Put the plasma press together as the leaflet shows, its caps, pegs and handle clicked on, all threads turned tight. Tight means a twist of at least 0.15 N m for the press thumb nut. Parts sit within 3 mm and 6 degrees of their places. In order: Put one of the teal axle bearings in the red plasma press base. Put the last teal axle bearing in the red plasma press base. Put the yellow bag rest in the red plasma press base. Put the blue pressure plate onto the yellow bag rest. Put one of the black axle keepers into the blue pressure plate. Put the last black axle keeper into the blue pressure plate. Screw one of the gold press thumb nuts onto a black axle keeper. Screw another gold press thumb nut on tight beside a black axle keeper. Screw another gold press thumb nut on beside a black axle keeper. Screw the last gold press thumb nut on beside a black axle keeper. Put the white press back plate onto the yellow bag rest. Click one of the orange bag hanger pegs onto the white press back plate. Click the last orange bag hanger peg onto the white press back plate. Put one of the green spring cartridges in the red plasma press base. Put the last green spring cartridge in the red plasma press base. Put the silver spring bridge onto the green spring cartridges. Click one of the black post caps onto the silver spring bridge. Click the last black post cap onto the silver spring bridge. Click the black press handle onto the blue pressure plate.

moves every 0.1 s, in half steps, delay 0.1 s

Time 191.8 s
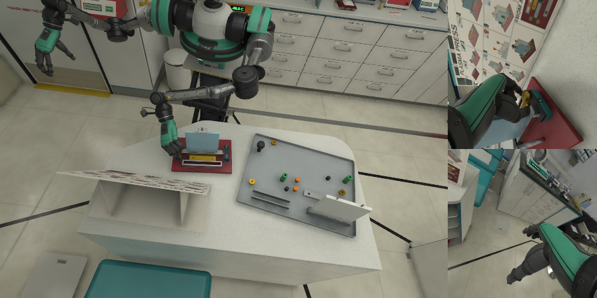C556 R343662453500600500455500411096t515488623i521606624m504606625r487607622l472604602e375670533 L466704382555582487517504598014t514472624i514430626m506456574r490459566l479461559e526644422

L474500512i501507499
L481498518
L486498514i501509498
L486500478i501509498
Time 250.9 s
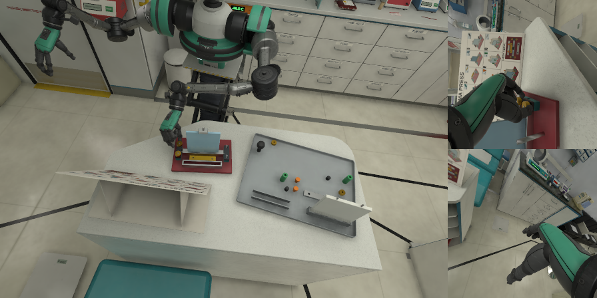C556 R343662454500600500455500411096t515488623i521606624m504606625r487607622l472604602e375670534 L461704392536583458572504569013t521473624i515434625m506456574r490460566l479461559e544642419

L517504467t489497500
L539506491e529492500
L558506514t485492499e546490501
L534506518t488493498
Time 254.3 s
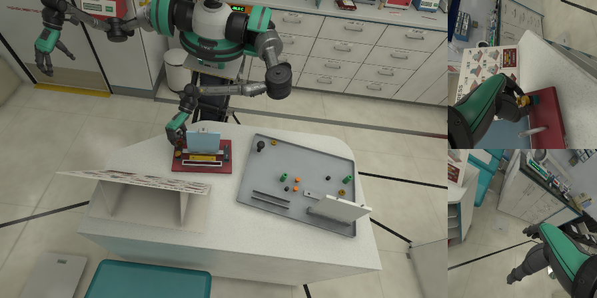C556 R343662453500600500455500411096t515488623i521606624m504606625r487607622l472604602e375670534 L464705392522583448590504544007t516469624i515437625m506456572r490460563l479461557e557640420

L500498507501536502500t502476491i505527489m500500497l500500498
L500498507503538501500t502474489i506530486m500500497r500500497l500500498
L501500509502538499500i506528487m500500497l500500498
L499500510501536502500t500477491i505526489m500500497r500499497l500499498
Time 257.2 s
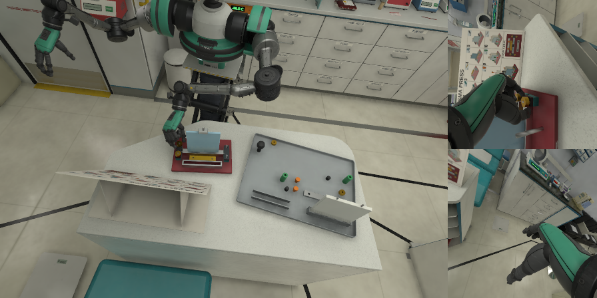C556 R343662453500600500455500411096t515488623i521606624m504606625r487607622l472604602e375670534 L464705393536583458572504569018t515476624i515430626m506457574r490460566l478461559e546643419

L501500497t500498500i500503500
L511500488t500497500i500504499
L521500481501500497500t501489498i501512497m500500498r500500498l500500498
L528500498t500499500i500502500m500499500r500500501l500501500e526490499
L528500517t501494499i501507499m500500499r500500499l500500499e524490501
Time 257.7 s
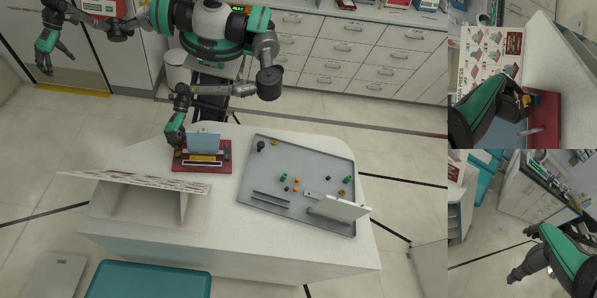C556 R343663453500600500455500411096t515488623i521606624m504606625r487607622l472604602e375670534 L465705391537583458572504569013t515474624i516434625m506457574r490460566l479461559e548642419

L508500516t499504501i499495501m500500501r500500501l500500501
L488500508
L479500509
L477498513
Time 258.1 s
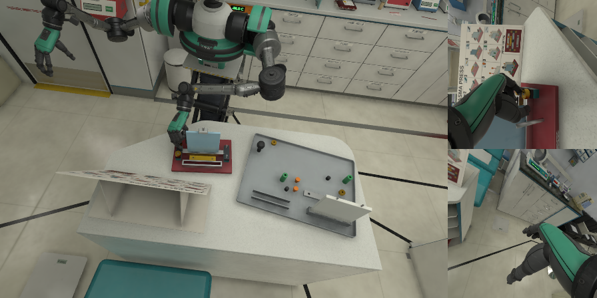C556 R343662453500600500455500411096t515488623i521606624m504606625r487607622l472604602e375670534 L468705392538582458572503569012t515472624i515432626m507457574r490460566l479461559e549641419

L479498519
L483498526i501504499
L493500526500502500500i501506499
L496500519i501508499
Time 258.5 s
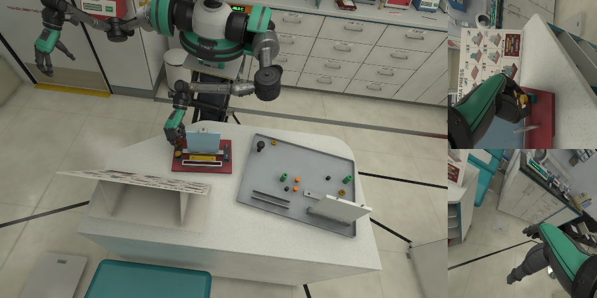C556 R343663453500600500455500411096t515488623i521606624m504606625r487607622l472604602e375670534 L464705395537583458572503569016t515473624i514428626m507457574r490460566l479461559e546642419

L476500489i501509499
L458500463i501508499
L474500469i500502500
L503500491t500499500i499498500
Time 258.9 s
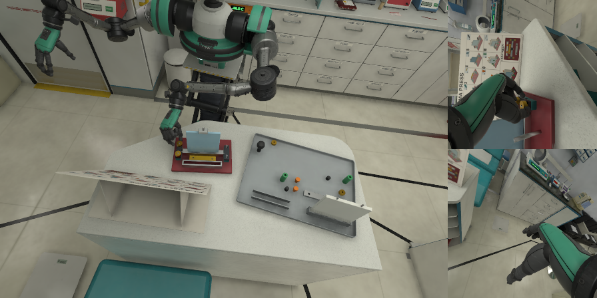C556 R343662453500600500455500411096t515488623i521606624m504606625r487607622l472604602e375670534 L460705395537582457572503569013t515473624i515435625m507457574r490460566l479461559e541643420

L519500492e518492498
L523500487t499494499i500498500
L522500478
L519502471
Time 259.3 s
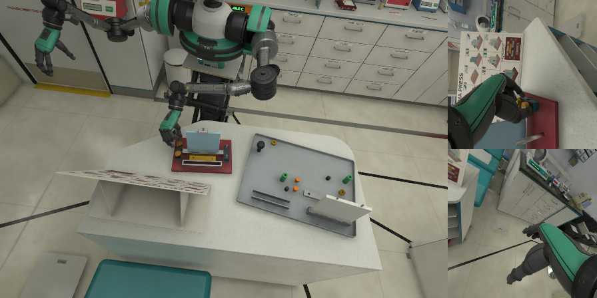C556 R343662454500600500455500411096t515488623i521606624m504606625r487607622l472604602e375670534 L461704393537583458573503569014t519474624i515434625m507457574r490460566l479461559e543642419

L514504467t491496500
L515504468t490494500
L536506493
L556506516t487490499
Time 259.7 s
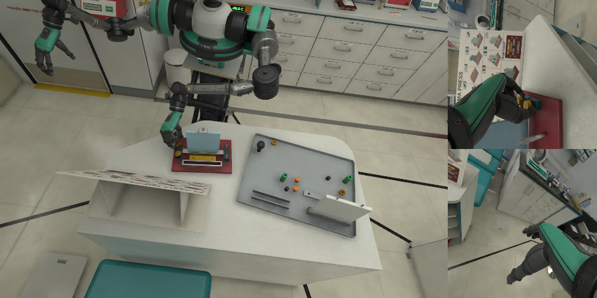C556 R343662454500600500455500411096t515488623i521606624m504606625r487607622l472604602e375670534 L462704391537583458573502569019t526479625i515434625m507457574r490460566l479461559e545642419

L531504521t490492498
L497500509t499500499
L478498510t502503500e477496498
L476498514t504504501
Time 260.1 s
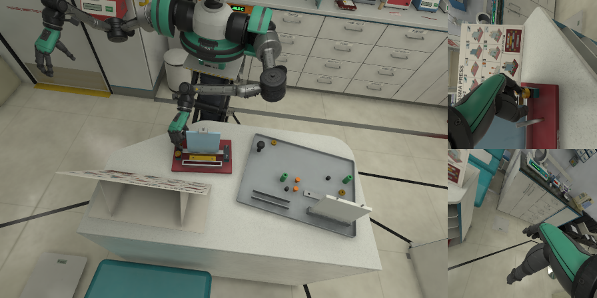C556 R343662453500600500455500411096t515488623i521606624m504606625r487607622l472604602e375670533 L468705392537583458572503569010t511469624i515432625m507457574r490460566l479461559e550642419

L479498519i500503500
L487498523t501504500i501502499
L495498525
L498500523i501504499
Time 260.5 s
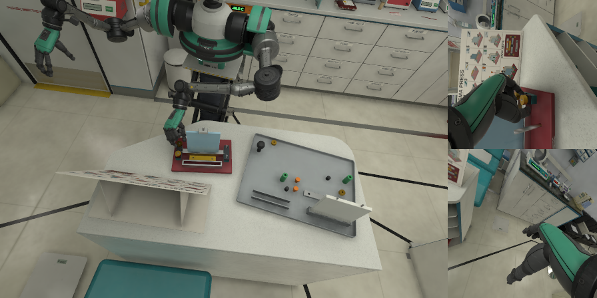C556 R343663453500600500455500411096t515488623i521606624m504606625r487607622l472604602e375670534 L464705395537583458572503569015t515473624i514429626m507457574r490460566l479461559e546642419

L492500506
L484500487i500505499
L490500478
L503500479i500499500
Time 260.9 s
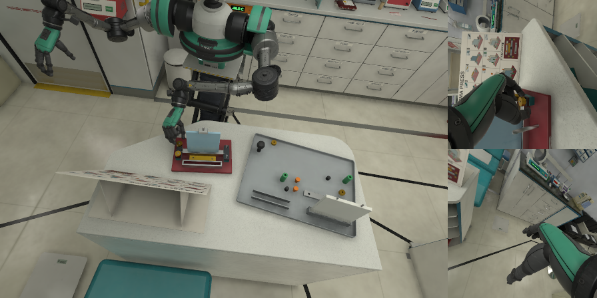C556 R343662453500600500455500411096t515488623i521606624m504606625r487607622l472604602e375670534 L462705396537583457572503569017t515476624i515432625m507457574r490460566l479461559e544643419

L511498483
L511496488
hold
hold
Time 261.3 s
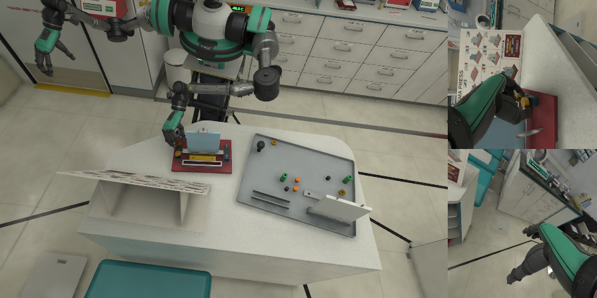C556 R343662453500600500455500411096t515488623i521606624m504606625r487607622l472604602e375670534 L463705393537583458572503569017t515476624i515431625m507457574r490460566l479461559e545643419

L500500500
hold
hold
L503498501501500502500
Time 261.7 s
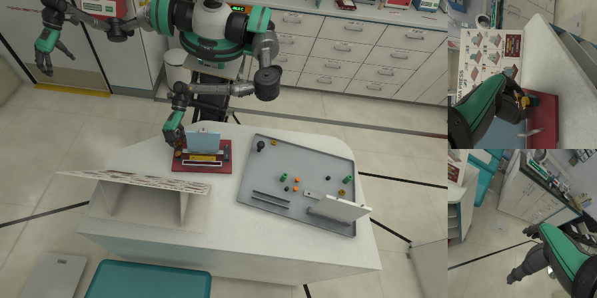C556 R343662453500600500455500411096t515488623i521606624m504606625r487607622l472604602e375670534 L463705392537583457572503569017t515476624i515431625m507457574r490460566l479461559e546643419

Lt500498500i500501500
L502500499t500496500i500507500
Li500503500
L500502500t500496500i500504500
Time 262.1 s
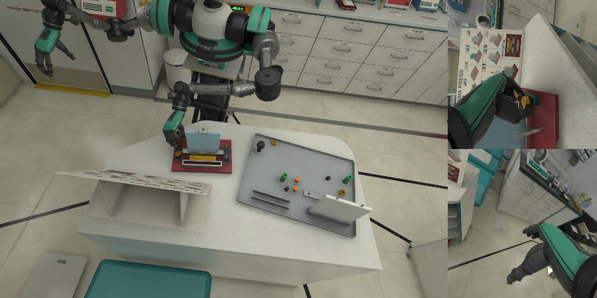C556 R343662453500600500455500411096t515488623i521606624m504606625r487607622l472604602e375670534 L464705392537583458572503569013t515473624i515434625m507457574r490460566l479461559e546643419

Lt500497500i500504500
L501500502500512500500t500501500
L504498502500526500500t500496499i500504499e532486501
L504500502500534500500t502483495i503515495m500500498r500499498l500500498
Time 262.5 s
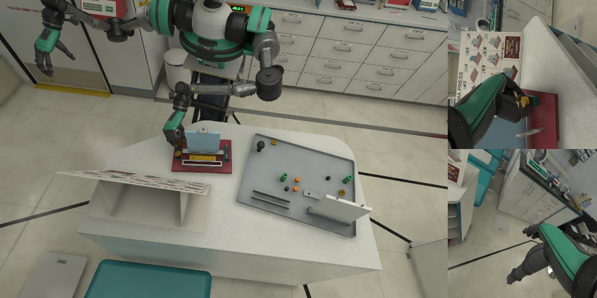C556 R343663453500600500455500411096t515488623i521606624m504606625r487607622l472604602e375670534 L464705392534583456577503564011t515472624i515436626m507457574r490460566l479461559e547643419

L505500504501536502500t503472490i505526489m500500497r500500497
L505500504501536502500t503469488i505529487m500500497r500500497l501500497
L502500503500538500500i506531486m500500497r500500497
L502500503500538500500t500471488m500500497r500500497l501499498e540486507
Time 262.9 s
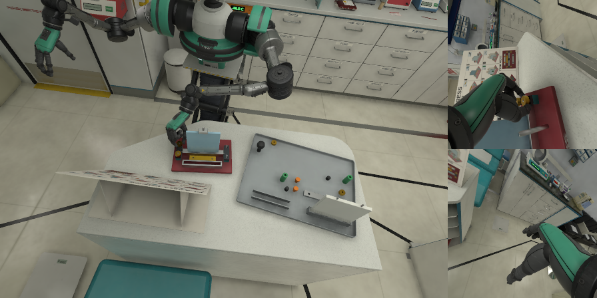C556 R343662453500600500455500411096t515488623i521606624m504606625r487607622l472604602e375670534 L464705392521583448591503542007t518469624i515436625m507456571r490460563l479461557e557640420

L502500503501538502500t499473489i506530486m500500497r500500497l501499498
L501500504501538502500t498475490i505529487m500500497r500500497l500500498
L501500509501538502500t500478491i505527488m500500497l500500498
L501498512501534502500t500479492i504525489m500500497r500499497l500500498
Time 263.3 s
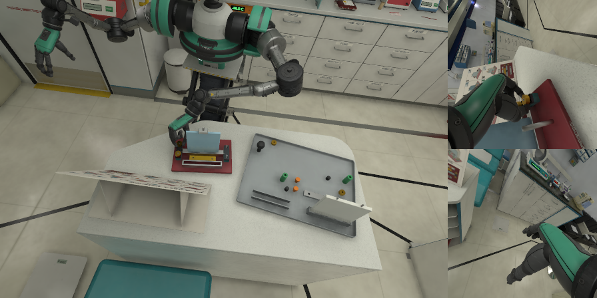C556 R343663453500600500455500411096t515488623i521606624m504606625r487607622l472604602e375670534 L465705391506583444599503515005t516467623i516437625m507456567r490460560l479460554e565638422

L501498512501530502500t500480493i504525490m500500497l500499498
L498502516503520501500t499481493
L501498509t505472488i490525488m500499498r499499499l500499499
Lt507468486i489524488l500499499e497490499
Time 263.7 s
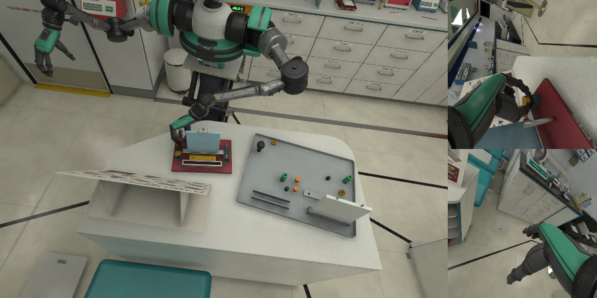C556 R343663453500600500455500411096t515488623i521606624m504606625r487607622l472604602e375670534 L464705392496582444600504498006t513470624i531441625m507456564r491459557l479459552e570635423

Lt509468486i492526487r499499499
Lt512473489i498525488r500499499
Lt509481494i502519493
Lt501493498i503507498
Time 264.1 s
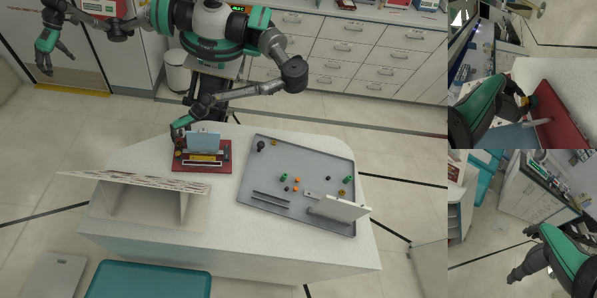C556 R343662453500600500455500411096t515488623i521606624m504606625r487607622l472604602e375670534 L464705393495583444600504497008t513469624i515438625m507455563r490458556l478458551e569634423

Lt497499499i502499500r500501501
Lt497500499i501499500
L501498502500498500500t497501499i501499500
L500498500500490500500t499502500i501498500
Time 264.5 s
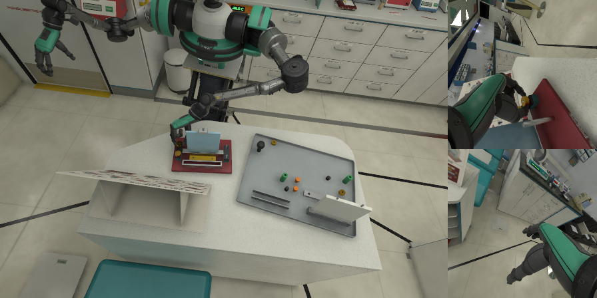C556 R343662453500600500455500411096t515488623i521606624m504606625r487607622l472604602e375670534 L464705393496583444600504498010t511470623i518435626m507455563r490459557l478458551e569634423

L498500501500480500500t500506500i500495500m500500502r500500501l500501501
L496500501499466498500t503505501i498495500m500501506r500502503
L494500499500454500500t504503501i497498500r500501506l501502505
L493500500500446500500m499500506r500500504l501501504e448516487
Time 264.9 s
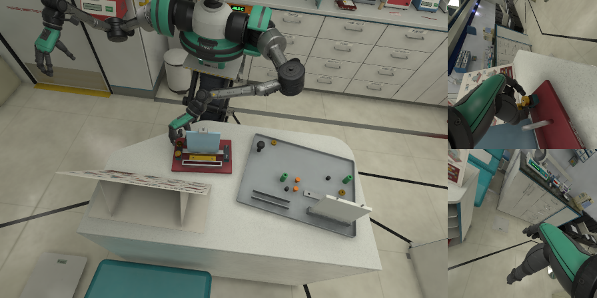C556 R343662453500600500455500411096t515488623i521606624m504606625r487607622l472604602e375670534 L464705392507583444598503517017t512476624i518430626m507456567r490460559l478459552e567637422

L493500500500442500500i498501500m499500506r500500503
L493498500499444498500t501500500r500500502l500500502
L494498499499448498500r500500502
L497500499499460498500r500500502l500500502
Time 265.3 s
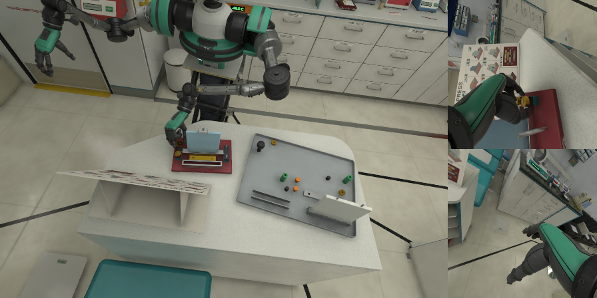C556 R343663453500600500455500411096t515488623i521606624m504606625r487607622l472604602e375670534 L464705393526583451586504552017t514476624i515430626m506457573r490460563l479460556e554641420

L497500499499474498500r500500502l500500502e463502498
L498500501500486500500
hold
Ll501500501
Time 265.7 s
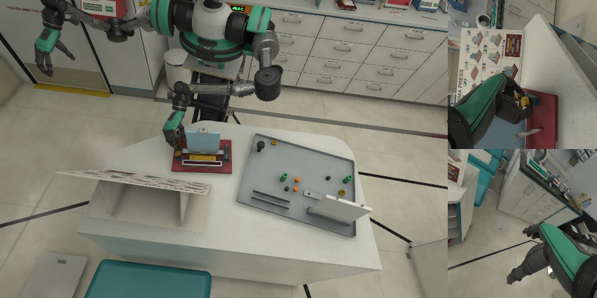C556 R343663453500600500455500411096t515488623i521606624m504606625r487607622l472604602e375670534 L464705393536583458572504569017t514476624i515430626m506457574r490460566l478461559e546643419

hold
L501498497t501498500i500503499
L509498489499502498500t501497500i500505499
L521498481t501490498i501511497m500500498r500499498l500500498
L528498498t500499500i500501500m500500501r500500501l500501500
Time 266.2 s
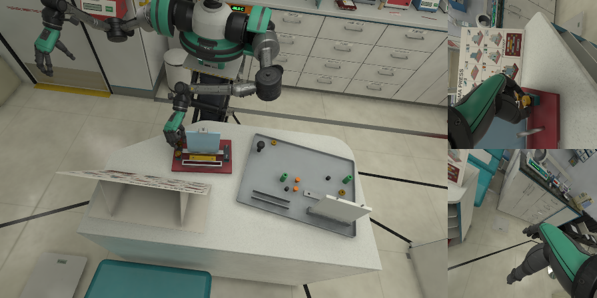C556 R343662453500600500455500411096t515488623i521606624m504606625r487607622l472604602e375670534 L465705391537583458572503569013t515473624i515434625m506457574r490460566l479461559e547642419

L528500517t501493499i501506499m500500499r500500499l500500499
L508500516t501488497i501511497m500500497r500500497l500500497
L490500507t500503501i499500500m500500501r500500501l500500501
L479502509t499508502l500500502
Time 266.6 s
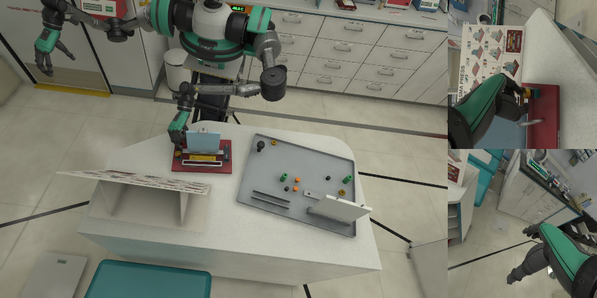C556 R343662453500600500455500411096t515488623i521606624m504606625r487607622l472604602e375670534 L468705392536583457572504569002t516463622i515434625m506457571r490460563l479461557e551642419

L478500517m500500502r500500502l500500502
L480498521m500500501
L485498524i501504500
L493500526i501506499e488496501
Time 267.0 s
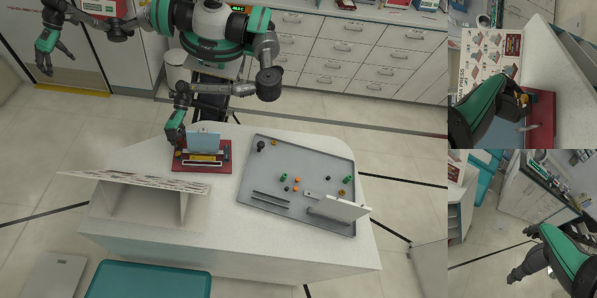C556 R343662453500600500455500411096t515488623i521606624m504606625r487607622l472604602e375670533 L465705395537583457572503569015t515473625i514428626m506457574r490460566l479461559e547643419

L496500519i501508499
L474500491i501510498
L458500463i501509499
L476498471i500502500
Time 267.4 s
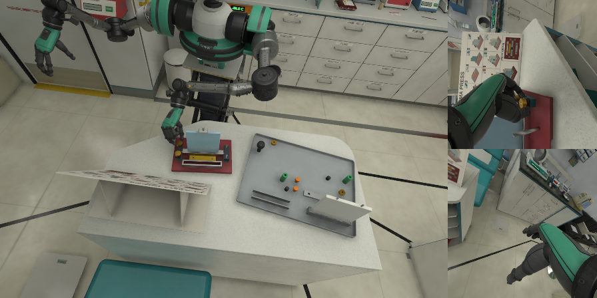C556 R343662453500600500455500411096t515488623i521606624m504606625r487607622l472604602e375670534 L462705396537583457572503569013t515473625i515433625m506457574r490460566l479461559e544643419

L503500491i500498500
L519500492t500494499
L523500487t499494499
L522500478t497495499
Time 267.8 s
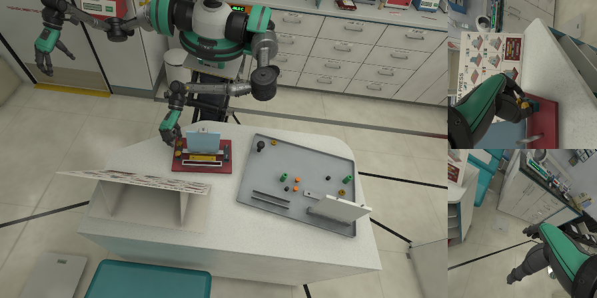C556 R343662454500600500455500411096t515488623i521606624m504606625r487607622l472604602e375670534 L460704393537583458573503569014t519475625i515434625m506457574r490460566l479461559e543643420

L517502472t494496499
L511502466t491495499
L512504468e509492499
L536504493t488490498
